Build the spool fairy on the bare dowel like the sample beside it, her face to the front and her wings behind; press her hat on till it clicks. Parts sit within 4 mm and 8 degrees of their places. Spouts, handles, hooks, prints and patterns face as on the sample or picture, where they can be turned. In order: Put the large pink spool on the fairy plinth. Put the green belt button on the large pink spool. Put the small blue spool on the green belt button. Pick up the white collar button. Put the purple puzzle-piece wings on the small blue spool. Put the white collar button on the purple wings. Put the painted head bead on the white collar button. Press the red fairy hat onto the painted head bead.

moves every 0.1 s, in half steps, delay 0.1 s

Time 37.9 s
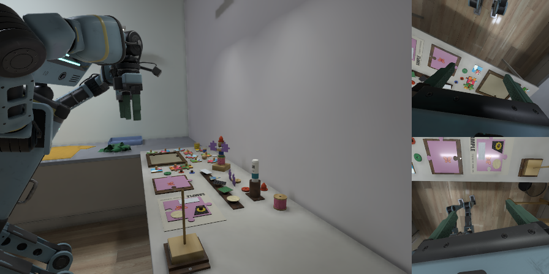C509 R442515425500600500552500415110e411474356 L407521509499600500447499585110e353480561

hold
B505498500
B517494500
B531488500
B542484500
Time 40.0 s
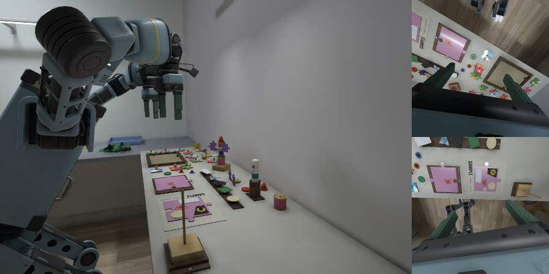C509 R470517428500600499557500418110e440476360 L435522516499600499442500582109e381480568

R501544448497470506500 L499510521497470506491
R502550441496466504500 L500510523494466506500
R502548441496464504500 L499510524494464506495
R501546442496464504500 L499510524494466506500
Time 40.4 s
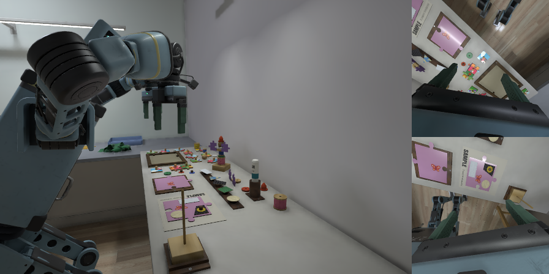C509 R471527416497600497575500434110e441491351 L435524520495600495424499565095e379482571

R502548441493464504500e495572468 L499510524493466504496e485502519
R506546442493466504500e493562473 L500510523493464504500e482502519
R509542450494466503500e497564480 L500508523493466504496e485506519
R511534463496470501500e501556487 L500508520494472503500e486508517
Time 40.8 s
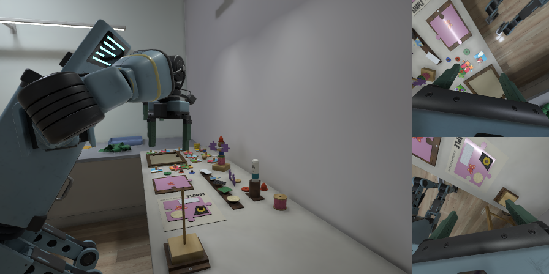C509 R472537404496600492590500457110e441507344 L435526525494599488409499542087e376483575

R512528470496476501500e499536493 L503508517496476501500e487504513
R514524474494478500500e494516494 L502506516496478501496
R518524476493474501500e493506493 L500506517493474501500
R525528474493468501500e491490497 L502508521493468501496
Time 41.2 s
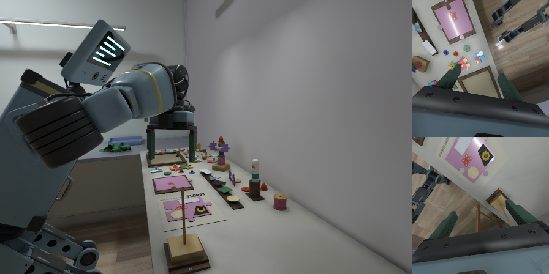C509 R476543399497599487597500476110e440513343 L435528529495598483403500524083e373484578

R532528478493466501500e493488496 L502510524493466501500
R538526484494466500500e500492500 L502510524492466500495
R542520491494468500500e507482507 L502508521492468500500
R542516497494470500500e509468511 L503508520493470501500
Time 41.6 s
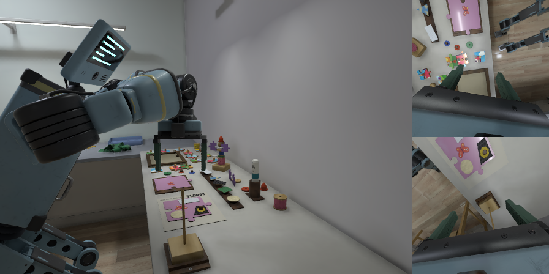C509 R484549395500598482600500501110e440510343 L435530534500597476400500498074e368486583

R545514502496470499500e509452517 L503506520494472500496
R551512508494466497500 L503510523493470499500
R560510513494464497500 L503510525491466497496
R567508520494464497500 L503510525491466497500
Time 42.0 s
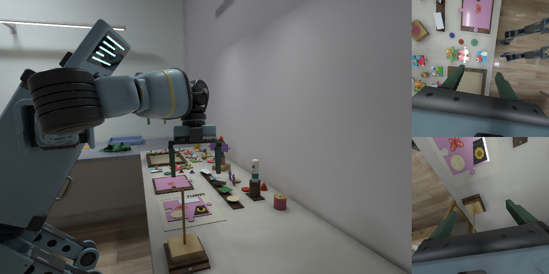C509 R495551396505598479596500526110e443498349 L436532539507596472403500474066e363487586

R570506526494464497500 L505508524494466497496
R572504529496464496500 L505508524494464497500
R574504530496464496500 L503508525493464496495
R572504529496466496500 L503510525493466496500e470502513
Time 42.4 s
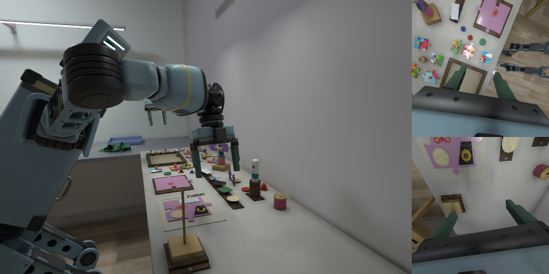C509 R511553403513596477586501552110e451488361 L437534545517594470414500449057e357489590

R572504529496466496500 L505508527493466496496e469500512
R574504527497464494500 L505508527493466493500e468504513
R572502529497464494500 L506510525493466493496
R572502529497466494500 L505510527494466494500
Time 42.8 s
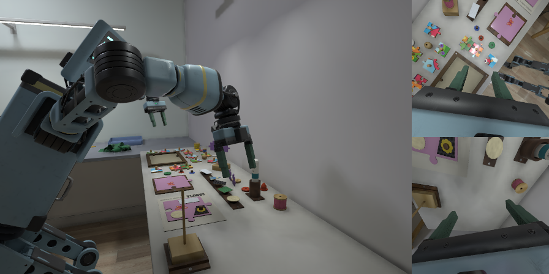C509 R527554409522595479569500573110e458487372 L438536550529591471430500428049e350490593

R574504530497466494500 L503506525496468496500
R574506530497464494500 L503506520497476494500
R574510527496464493500 L503504511499484496500
R567514526497466492500 L500502506
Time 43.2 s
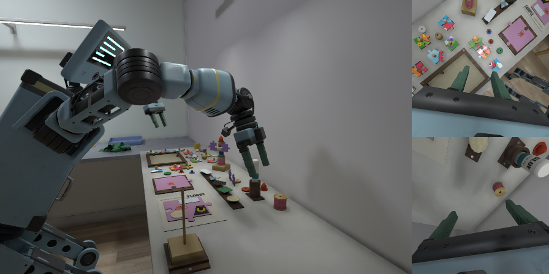C509 R543556416531594483546501589110e465489383 L438537555538589476445500416049e346491594

R560520525499466493500 L500500503500498500497
R553526521499464493500 L500500500
R547532518499464493481
R538536515501464493500
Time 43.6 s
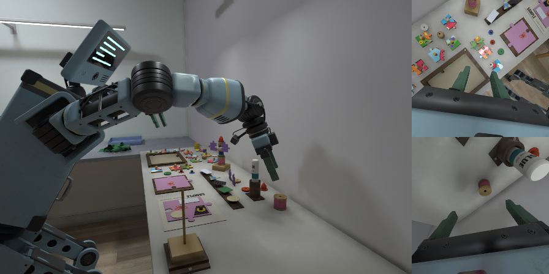C509 R555561421539592491521501598100e469495389 L438537555538589476446500416046e346491594

R530542512501466493470
R521550510499466493500
R514550508500468494484
R507540504501474496500
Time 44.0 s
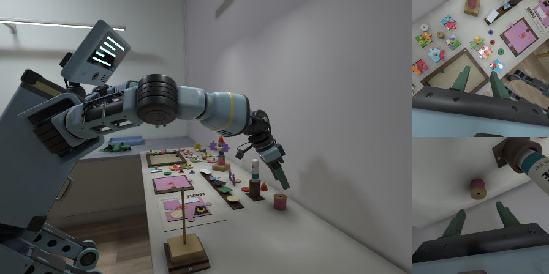C509 R561572424544590502494500600061e471503388 L438537555538589476446500416046e346491594

R503526503501484496500
R500512503
hold
R500500500500500500500
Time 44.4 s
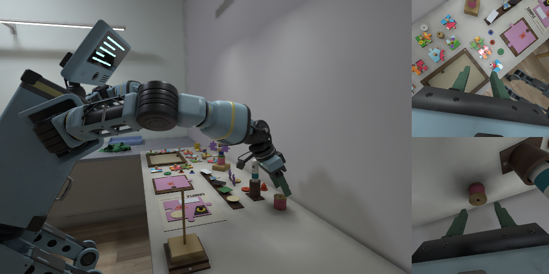C509 R561575425545589506487500599061e471505387 L438537555538589476446500416046e346491594

hold
hold
R496512499
R493526499500500500493
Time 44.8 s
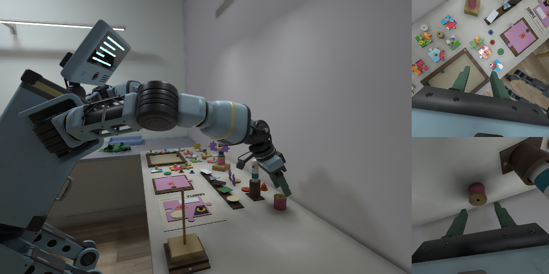C509 R561576424545589506487500599061e471505387 L438537555538589476446500416046e346491594

R493544499
R494552500500500500496
R494546500
R499528501
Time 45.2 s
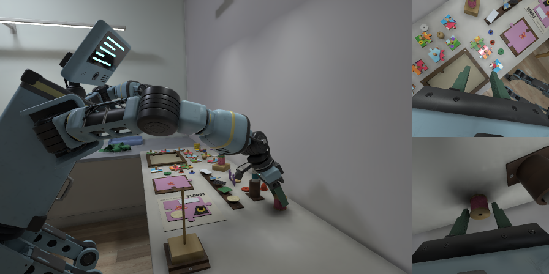C509 R559586424545589506487500599051e472508387 L438537555538589476446500416046e346491594

R500514503
R500506503500498500486
hold
R500502500
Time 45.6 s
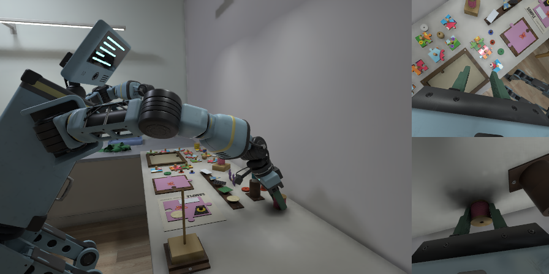C509 R559588425545589506486500599040e472509388 L438537555538589476446500416046e346491594

hold
R500502500500500500496
hold
hold
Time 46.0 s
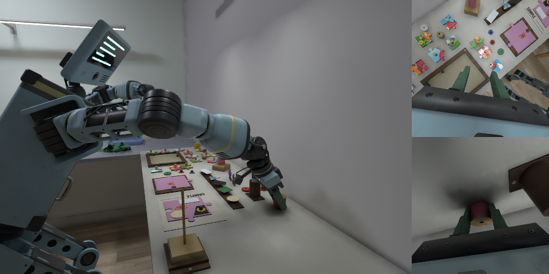C509 R559588425545589507486500599040e472509387 L438537555538589476446500416046e346491594

R500488500
R497472497
R490446493
R479426485
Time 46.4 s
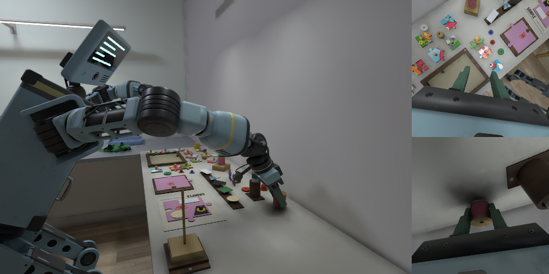C509 R558582424545589506486500599040e471506385 L438538555538589476446500416046e346491594

R462420474
R447424462
R437432453499502501500
R430442448
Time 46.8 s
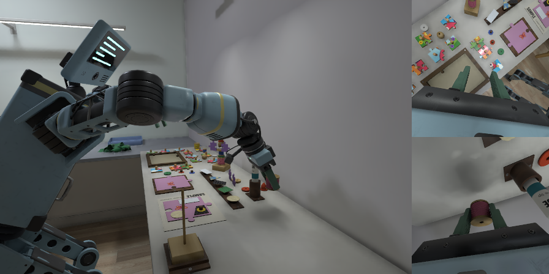C509 R547565416545589506487500599040e462499370 L438537555538589476446500416046e346491594

R424450446
R422458443
R419462443
R419466446
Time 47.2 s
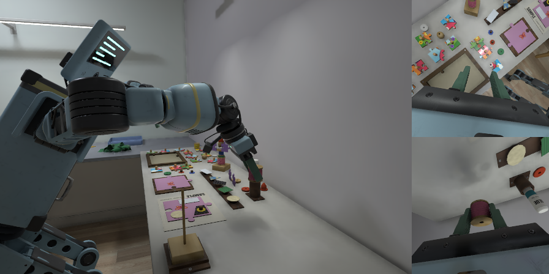C509 R530555404546589506486500599040e448508350 L438537555538589476446500416046e346491594

R420468444
R420468444
R417470444e465610488
R416470443
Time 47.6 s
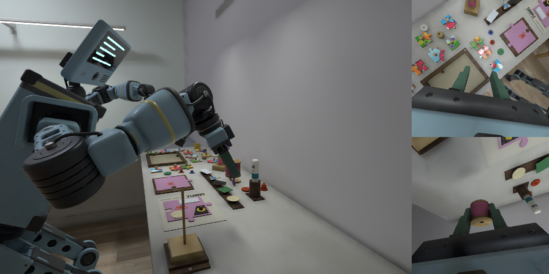C509 R513548392546588507486500599040e438535342 L438537555538589476446500416046e346491594

R416474440e457566492
R416478440500500503500e450542485 Le499506504
R416486440e443526481
R414492442e433524480
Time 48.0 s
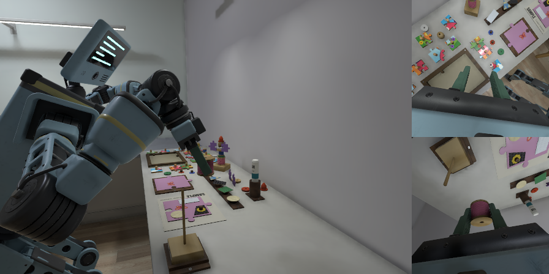C509 R495543379546589506487500599040e427547339 L438538555538589476446500416046e346492595

R420498444e428520480
R429504450e425514480
R449508464e439502485
R470506479e453496488
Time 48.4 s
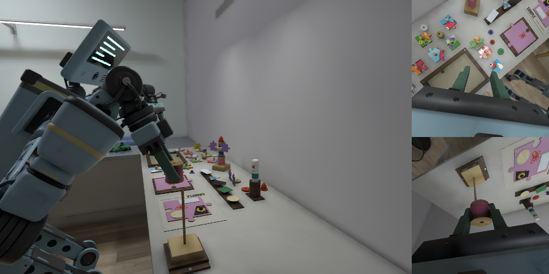C509 R480543369545589506487500599040e412551335 L438537555538589476446500416046e346492595

R487504490e470494490
Re484490493
hold
R500500500e491490494
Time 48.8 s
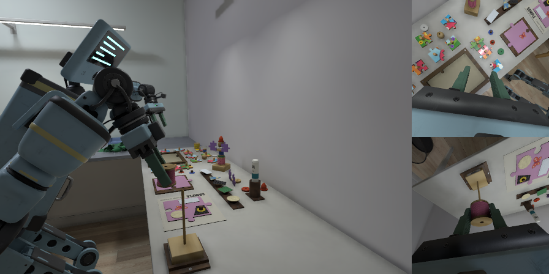C509 R478544367545589506487500599040e408549334 L438537555538589476446500416046e346491595

Re487488493
hold
hold
hold
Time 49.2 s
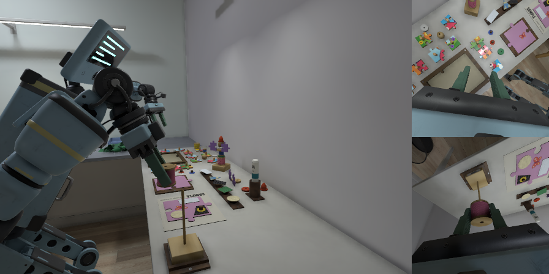C509 R478544367545589506487500599040e407547333 L438537555538589476446500416046e346491595

R514502503e496480493
R527504504e497466489
R537506505e504464490
R541510504500500497500e504468493
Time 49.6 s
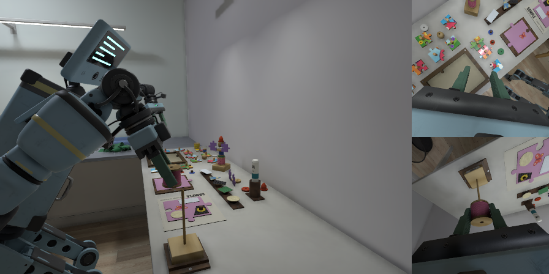C509 R483545368545589506487500599040e407541331 L438538555538589476446500416046e346491595

R528514503
R510518501
R501520499
R499526499
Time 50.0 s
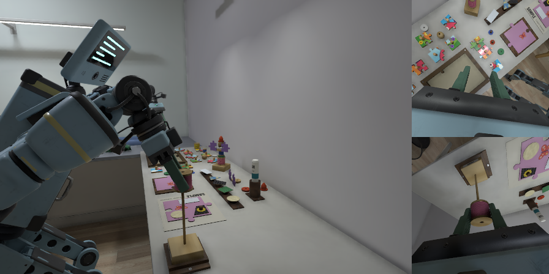C509 R487548368546589506487500599040e406540331 L438537555538589476446500416046e346491595

R499546499
R499564499
R499570499
R499572499
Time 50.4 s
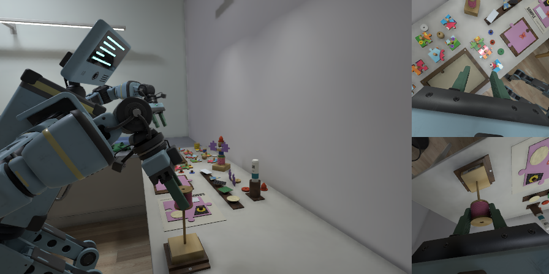C509 R487561368546589506487500599040e400543331 L438537555538589476446500416046e346491595

R500572500
R500570500
R500556500
R499542499
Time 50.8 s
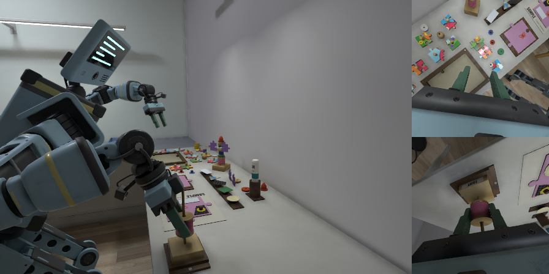C509 R487576368546589506487500599040e395546332 L438537555538589476446500416046e346491595

R499528499
R500518500
R500510500
hold
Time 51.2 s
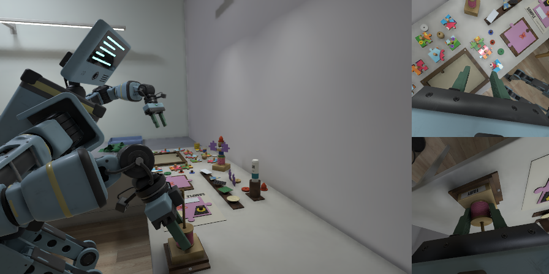C509 R487580368546588506487500599040e394547332 L438537555538589476446500416046e346491595

hold
hold
Re503526508
Re506548517
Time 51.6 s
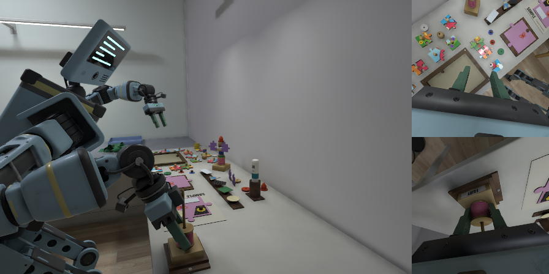C509 R487580368546588506487500599040e394549332 L438538555538589476446500416046e346491595

Re507552521
Re509550523
R499502499e510548524
Re513550527
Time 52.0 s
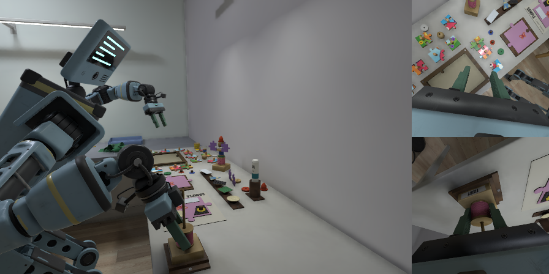C509 R487580368546589506487500599040e396560337 L438538555538589476446500416046e346491595

Re516550530
Re513546530
Re516542530
hold
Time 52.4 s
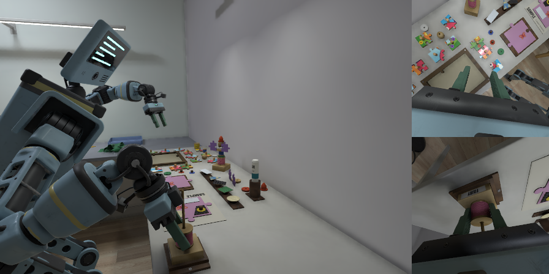C509 R487580368546589506487500599040e398569343 L438537555538589476446500416046e346491595

hold
hold
R501502499499500501513
hold
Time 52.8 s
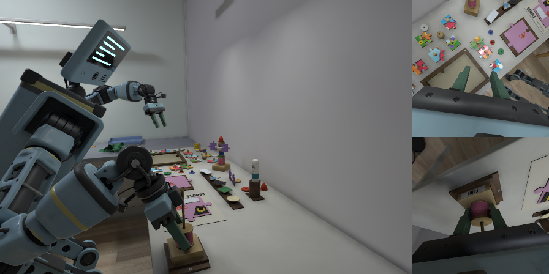C509 R487580368546589506487500599050e398569343 L438537555538589476446500416046e346491595

R500500500500500500500
hold
Re504512510
Re510524518
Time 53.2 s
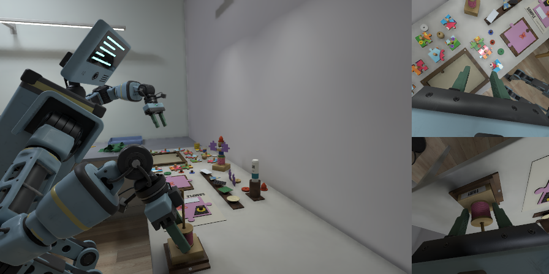C509 R487580368546589506487500599053e399570343 L438537555538589476446500416046e346491595

Re513528521
Re513526521
R496494499e512526522
R490482499e510518515
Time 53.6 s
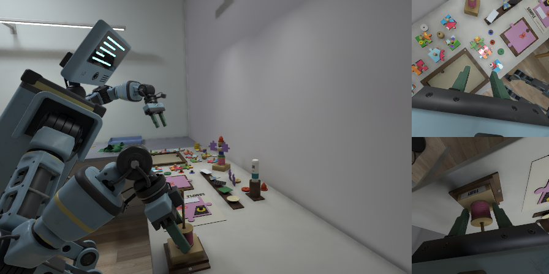C509 R486580368546589506487500599053e401576348 L438537555538589476446500416046e346491595

R479464502e509502503
R468444505500500500500e510490493
R462430519e522482488
R465430539e534472483
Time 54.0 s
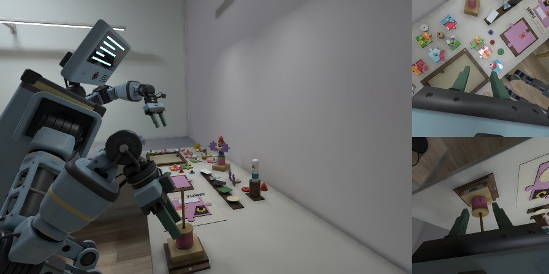C509 R480569370546589506487500599053e404575348 L438537555538589476446500416046e346491595

R485450561e541462478
R507480582e548464485
R521504593e555468492
R527516596
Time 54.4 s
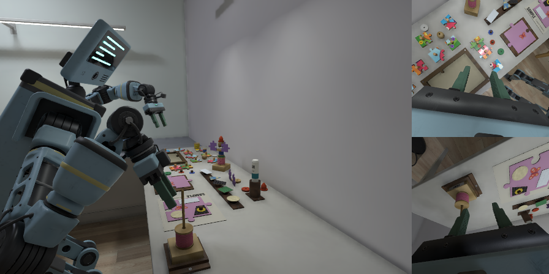C509 R480563386546589505487501599053e415567345 L438537555538589476446500416046e346491595

R525524597
R521526599
R514528595
R507528588e562446505
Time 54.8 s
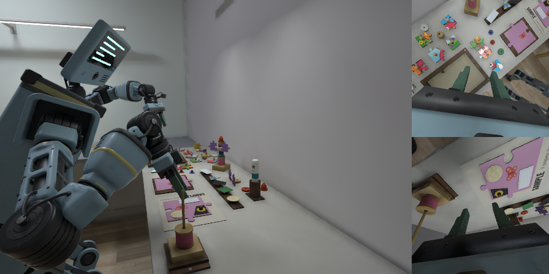C509 R484568407546589505487501599053e429556344 L438537555538589476446500416046e346491595

R504526579e562444511
R501518562e554440511
R498514548e543446508
R495514542503500500500e536476518
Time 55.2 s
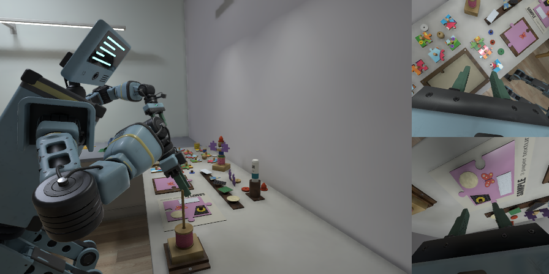C509 R483572422546589506487501599053e441543346 L438538555538589476446500416046e346491595

R496512541e532530536
R492514554e536578566
R487516574e546590590
R481514585500500500500e552570601
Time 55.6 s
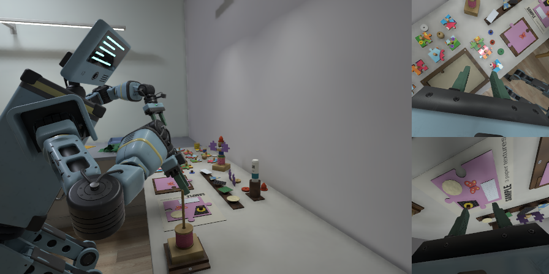C509 R481575434546589507487499599053e449556359 L438537555538589476446500416046e346491595

R477510592e555546604
R473506594e559506594
R471504592e563472584
R470504591e562458586
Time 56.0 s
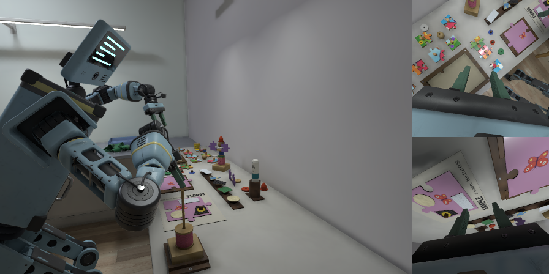C509 R475577454546588506487500599053e462559380 L438537555538589476446500416046e346491595

R467504594e555458596
R464500597e545462603
R464498597e535462607
R464500597e522468609
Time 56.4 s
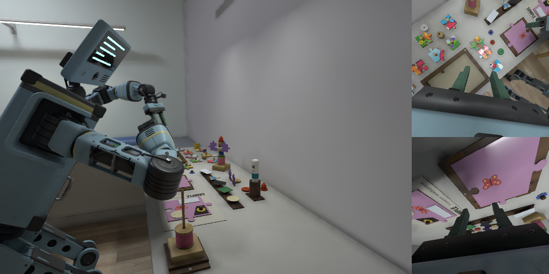C509 R467577475546588506487500599053e472550403 L438537555538589476446500416046e346491595

R464500597501500501500e514468606
R462498597e510452605
R463500595e504440602
R464500594501500501500e495438596
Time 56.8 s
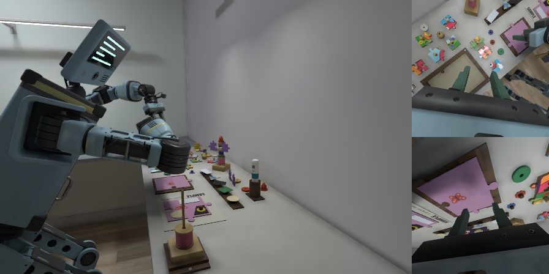C509 R459577496546588506487500599053e473540427 L438537555538589476446500416046e346491595

R467502588e488442589
R473504577501500501503e483450578
R481506551e486470548
R489506528e490486527
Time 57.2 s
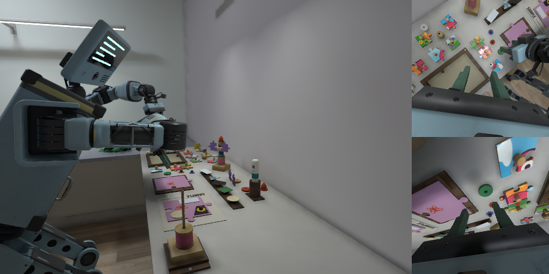C509 R453578512546589506487500599056e470529444 L438537555538589476446500416046e346491595

R496504513e495492514
hold
hold
hold
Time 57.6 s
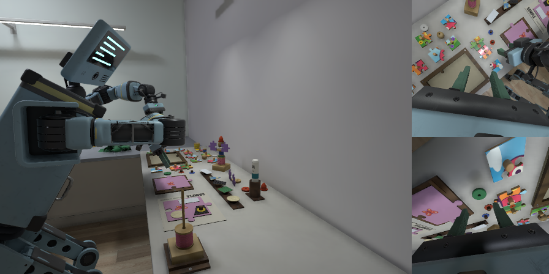C509 R452578514546589506487500599056e469528445 L438537555538589476446500416046e346491595

hold
R497510500
R494522503500498500493e499498504
R494534503
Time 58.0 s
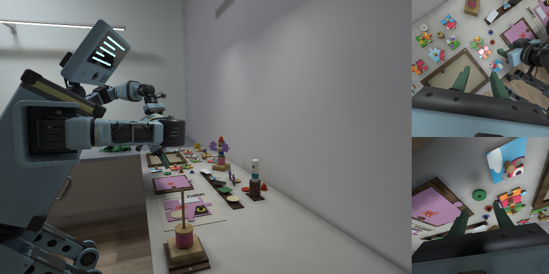C509 R451581514545589507486499599055e469529446 L438537555538589476446500416046e346492595

R496538501500498500491
R497534500
R500522500
R500512500
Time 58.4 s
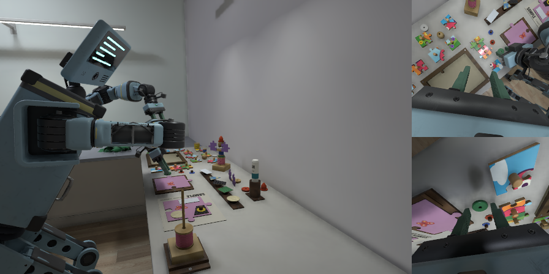C509 R451587515545589507485499599046e469532446 L438537555538589476446500416046e346492595

R500506500
hold
hold
R500502500500500500486
